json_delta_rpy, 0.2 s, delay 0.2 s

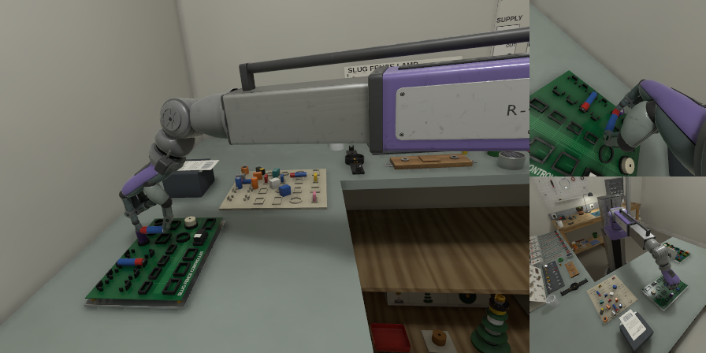R 821 14 72, -1 -1 -100, 97 24 -1, 23, tips 15 15 122, 14 74 123, 7 33 70, -8 29 64, -17 32 56. Base. Camera 380 432 376, 37 -85 -38, -93 -36 -10

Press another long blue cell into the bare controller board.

{"arm": {"position": {"x": 1.3, "y": 1.5, "z": -10.9}, "grip": 0.08}}
